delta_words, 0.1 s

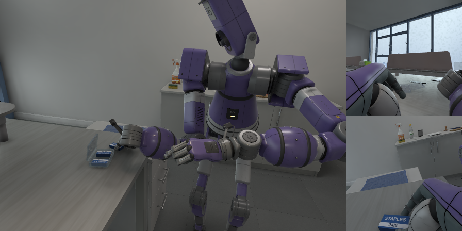R -207 444 807, -62 71 33, 47 0 88, 12, tips 15 28 124, 16 66 125, 7 44 69, -10 40 61. L 17 336 555, -76 60 25, 62 53 58, 25, tips 15 -19 125, 15 -75 125, 6 -43 74, -10 -40 66. Camera 459, 2 34 94, 100 -5 0

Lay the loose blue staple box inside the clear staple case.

R right 0 tipaway 0 close 12t501511497i501489497m500500499r500500498 L right 0 close 1t500500500i500500500m500500500r500501500
